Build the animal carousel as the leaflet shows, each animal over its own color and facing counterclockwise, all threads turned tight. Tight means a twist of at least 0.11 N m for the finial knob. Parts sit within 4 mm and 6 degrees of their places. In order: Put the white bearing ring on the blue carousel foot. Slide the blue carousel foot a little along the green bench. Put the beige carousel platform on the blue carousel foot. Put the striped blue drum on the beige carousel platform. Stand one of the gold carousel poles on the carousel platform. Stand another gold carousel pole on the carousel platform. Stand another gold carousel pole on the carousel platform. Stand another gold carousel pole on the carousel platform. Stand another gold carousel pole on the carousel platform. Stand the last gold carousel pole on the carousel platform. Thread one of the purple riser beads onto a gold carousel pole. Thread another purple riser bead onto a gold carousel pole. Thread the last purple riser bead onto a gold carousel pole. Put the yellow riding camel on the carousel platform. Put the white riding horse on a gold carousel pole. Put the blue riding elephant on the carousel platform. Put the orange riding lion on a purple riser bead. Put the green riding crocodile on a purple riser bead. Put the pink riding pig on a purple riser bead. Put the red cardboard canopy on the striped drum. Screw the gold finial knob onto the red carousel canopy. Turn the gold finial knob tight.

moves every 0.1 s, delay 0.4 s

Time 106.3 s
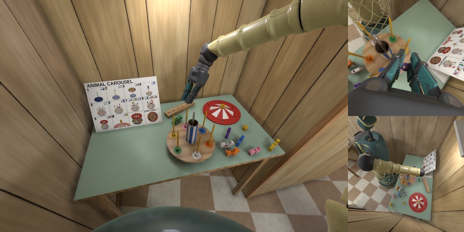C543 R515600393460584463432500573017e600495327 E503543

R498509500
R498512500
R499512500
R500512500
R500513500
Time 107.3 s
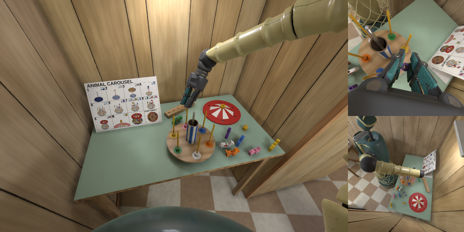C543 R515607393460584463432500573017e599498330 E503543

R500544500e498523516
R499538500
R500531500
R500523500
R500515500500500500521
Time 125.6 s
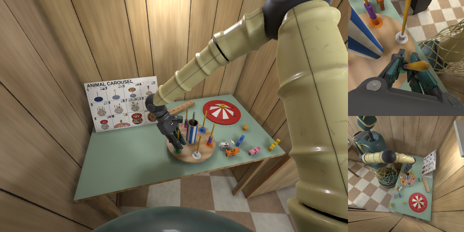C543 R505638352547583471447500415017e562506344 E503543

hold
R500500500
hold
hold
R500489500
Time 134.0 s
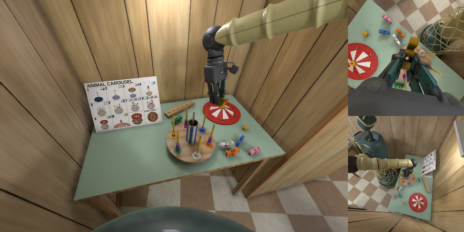C543 R542586374518595475417501444016e614488312 E503543

R450519508500530501500e466500515
R462533506500529501500e474505515
R476542504500526501500e484508514
R488537502500520501500e492508510
R495526501501512501500e497506506
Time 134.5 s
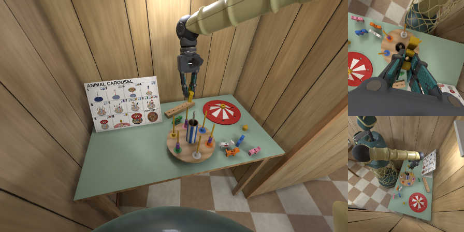C543 R512581379505595469401501487016e592483319 E503543

R498513500501506500500
hold
R500500500500500500500
hold
R500501500
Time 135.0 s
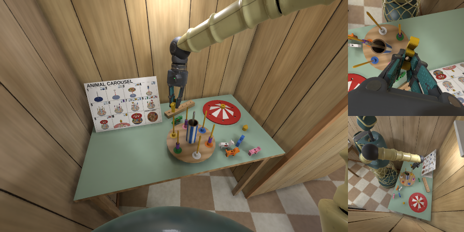C543 R500598380492595470404500527016e582486325 E503543

R498505499
R497509497
R498512498500501500500
R499513500
R500513500
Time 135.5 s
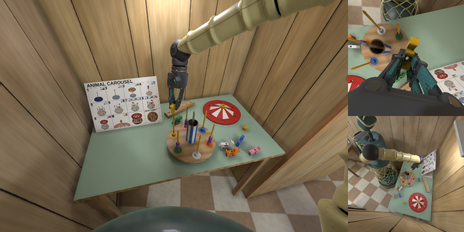C543 R500600380491595470404500529016e582486326 E503543

R500513499
R499513499
R500513500e500507506
R500514500e500507507
R500516500e499507507
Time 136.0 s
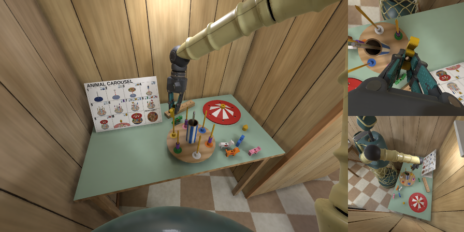C543 R499606380491595470404500529016e581488328 E503543

R500525500e496511510
R500536500e494516514
R500543500e493520517
R499545500e492522518
R499542499e492522517
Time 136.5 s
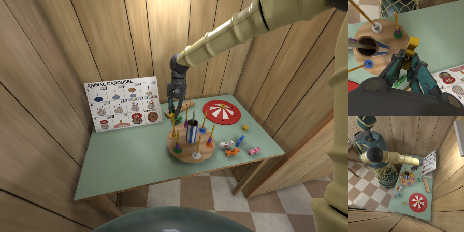C543 R499614380491595470404500529016e580492331 E503543

R500535500e494518514
R500526500e495513510
R500516499501500500520e496509506
R500507499
hold
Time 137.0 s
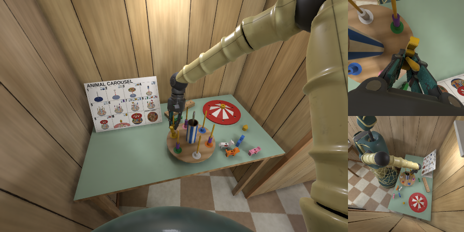C543 R499635380491595470404500529016e576502340 E503543

R500500500
hold
hold
hold
R500490500
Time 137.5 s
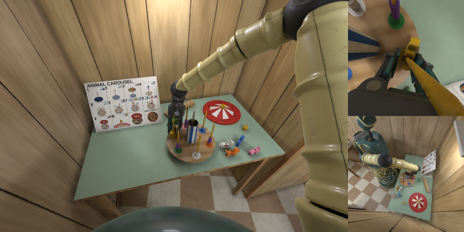C543 R499643380491595471404500529036e575506343 E503543

R500478500
R500463500
R499452500e509477482
R499445500e511475480
R501443500499501500500e511475478
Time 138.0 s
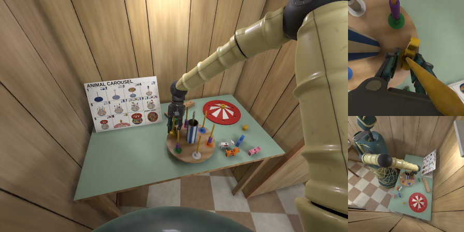C543 R499642380491595471404500529036e575506342 E503543

R504444501498507500500e513477477
R510448504497513501488
R524459509496518502500
R538474513495521502500
R547490516495521502500e538502487
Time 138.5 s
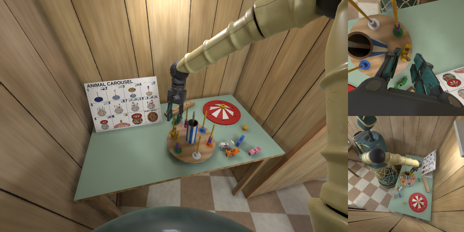C543 R499617380491595471405500530036e580493332 E503543

R553502518496520502500e540508490
R556509514497519502500e540508488
R555511506498518503500e540507484
R554511496498518503500e542504478
R553511487498519502500e543502472
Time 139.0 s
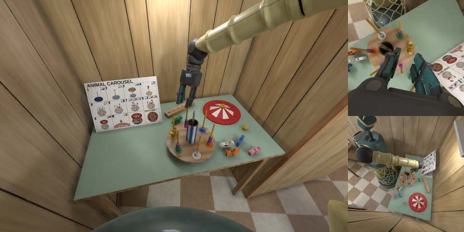C543 R514598385478593470419500559036e595486322 E503543

R550512477498519502500e544500465
R546512469498518503500
R541516465499519503500
R537523465499519503500
R530534470498520503500e533511472
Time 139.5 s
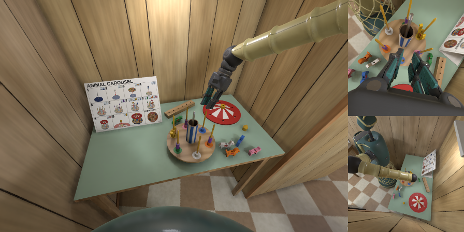C543 R544604387463590476445500583024e618490312 E503543

R523544477498521503500
R515549486499519503500
R509548491500517503500
R504536496500512502500
R502525498500508501500
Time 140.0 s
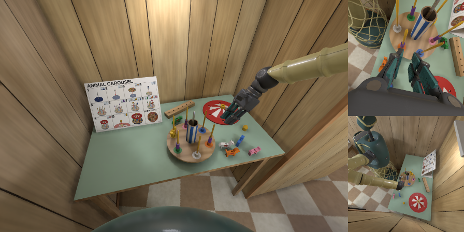C543 R566616371451587489478500598024e639493293 E503543

R499511500
R499503500
R499499500
Re503502498
hold
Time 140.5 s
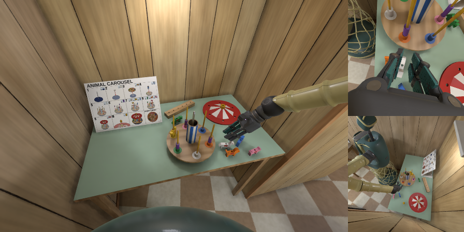C543 R571637366445584502505500600024e647502294 E503543

hold
hold
hold
hold
R499499500
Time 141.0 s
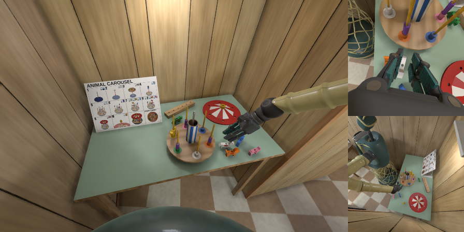C543 R570638366446584503506500600024e648503294 E503543

hold
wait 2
R497506500
R496513500
R497517500
R499518499
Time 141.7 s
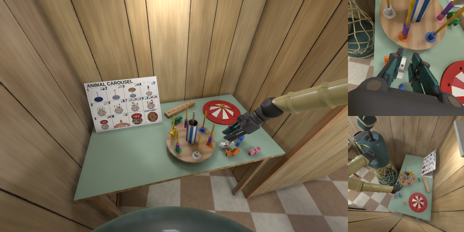C543 R570638366446584503506500600024e648503294 E503543

R500521499
R500523500
R500521500
R500516500
R499508500
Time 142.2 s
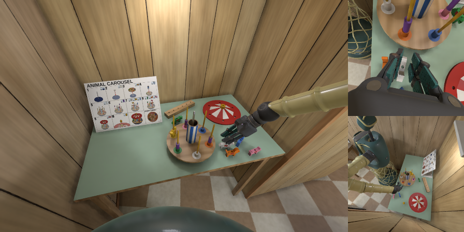C543 R569644366446584503506500600024e647507298 E503543

hold
hold
R500500499500501500476
hold
R500500500500500500500
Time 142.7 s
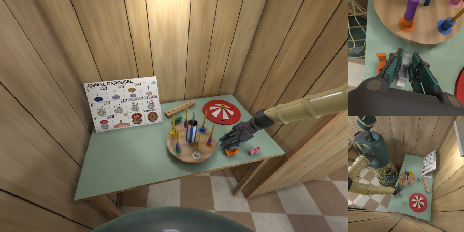C543 R569654366446584503506500600024e648513303 E503543

hold
hold
hold
R499490500
R499479500500499500500
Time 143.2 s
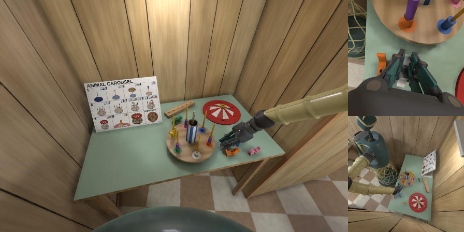C543 R569654366446584503506500600016e648513303 E503543

R499464500500498500500e499479481
R499453500500497500500e498474475
R500446499500496500500e496470472
R500443499500495500500e495471472
R498443500499495500500e494473473
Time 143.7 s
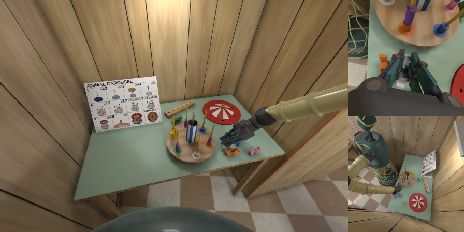C543 R569648366445584503506500600016e647510301 E503543

R497442500499495500500e494475472
R494443498499495500500e493477473
R490443495500495500500e492478475
R481447491500494500500e490478479
R471454487499494500500e487480485
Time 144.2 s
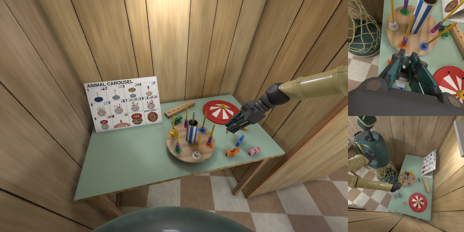C543 R569619366446584499498500600016e646495286 E503543

R460468483499494500500
R452482478500494501500
R449496476500495501500
R448506476499495501500e482492515
R451511478499496501500e484496520
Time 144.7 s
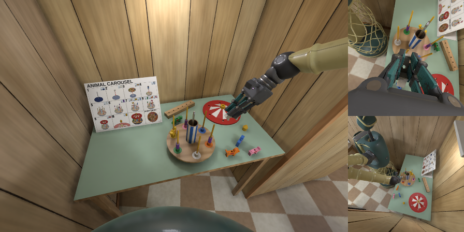C543 R559592361446584494489500599016e641483274 E503543

R456513480500496501500e484496520
R469513485500497501500e488499517
R481512491500498501500e493502514
R491507496e498503508
Re500501503
